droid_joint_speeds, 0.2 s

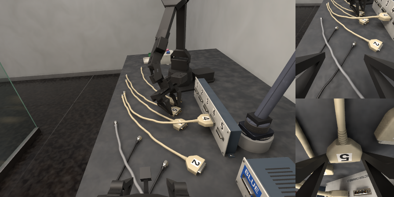R joints 44 0 140 44 45 -117, 179 -215 18, -30 39 -87, -80 -60 1, 52. L joints 29 14 111 66 57 64, 355 127 112, -16 -79 -60, -97 24 -5, 66. Camera 372 306 414, -13 -84 -52, -98 20 -8

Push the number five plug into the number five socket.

[0.01, -0.25, -0.27, -0.34, 0.48, 0.31, 0.36, 0.00, 0.00, 0.00, 0.00, 0.00, 0.00, 0.00]
